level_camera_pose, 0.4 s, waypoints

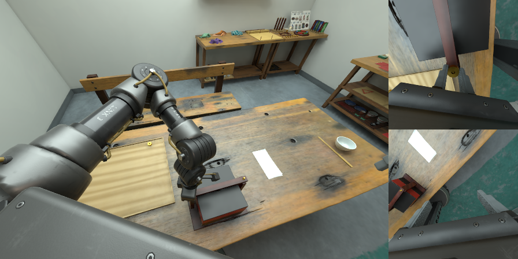R 548 339 162, 0 100 0, 96 0 -28, 110. L -13 595 195, 0 100 0, -14 0 -99, 25. Base. Head 16 48. Camera 1548, 0 74 67, 100 0 0
R637585291500600500596500472110 L497649299500600500486500401025 B500500500 E500500

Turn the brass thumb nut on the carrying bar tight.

L497649299500600500432500426000 B500500499
